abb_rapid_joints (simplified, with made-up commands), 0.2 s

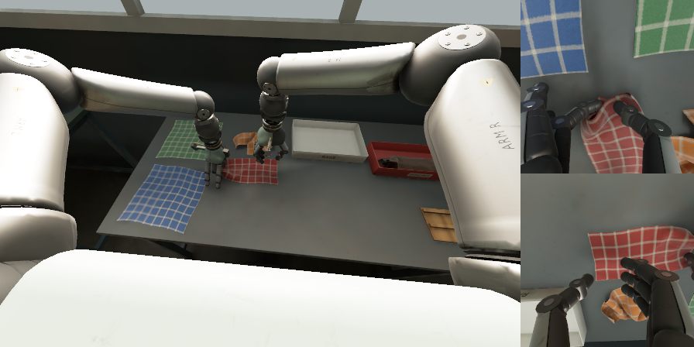R joints 104 5 -112 83 -71 16 78, 548 6 931, 0 0 -100, 0 100 0, 40, tips 0 -30 145, 23 28 146, 0 28 146, -23 28 146. L joints 101 33 -125 96 -60 5 -40, 543 209 837, 1 -1 -100, 98 -22 1, 15, tips 0 18 143, 23 -88 140, 0 -15 144, -23 -87 141. Torso joints 729. Base. Head 5 56. Camera 126 7 1444, 55 5 -83, 9 -100 0
T_ROB_R: MoveAbsJ [104.0,5.1,-111.7,82.8,-71.4,15.9,77.7], v10, fine, tool0;
T_ROB_R: g_MoveTo 39.8;
T_ROB_R: Set_thumb [0.0,-29.6,144.6];
T_ROB_R: Set_index [23.0,28.0,146.5];
T_ROB_R: Set_middle [0.0,27.9,146.5];
T_ROB_R: Set_ring [-23.0,28.3,146.4];
T_ROB_L: MoveAbsJ [100.8,32.7,-124.7,96.2,-59.7,5.4,-40.1], v10, fine, tool0;
T_ROB_L: g_MoveTo 15.2;
T_ROB_L: Set_thumb [0.0,18.0,142.7];
T_ROB_L: Set_index [23.0,-87.9,140.2];
T_ROB_L: Set_middle [0.0,-15.0,144.2];
T_ROB_L: Set_ring [-23.0,-87.0,141.3];
Set_torso [729.3];
Set_base [0.0,0.0,0.0];
Set_head [4.9,56.1];

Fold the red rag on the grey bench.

T_ROB_R: MoveAbsJ [104.0,5.1,-111.7,82.7,-71.4,16.0,77.7], v10, fine, tool0;
T_ROB_R: Set_thumb [0.0,-29.8,144.6];
T_ROB_R: Set_index [23.0,27.6,146.8];
T_ROB_R: Set_middle [0.0,27.7,146.4];
T_ROB_R: Set_ring [-23.0,29.3,146.5];
T_ROB_L: MoveAbsJ [100.9,32.7,-124.7,96.3,-60.1,5.7,-40.0], v20, fine, tool0;
T_ROB_L: g_MoveTo 20.2;
T_ROB_L: Set_thumb [0.0,20.0,144.7];
T_ROB_L: Set_index [23.0,-91.9,137.2];
T_ROB_L: Set_middle [0.0,-19.0,146.2];
T_ROB_L: Set_ring [-23.0,-97.0,134.3];
Set_base [0.0,-0.2,0.0];
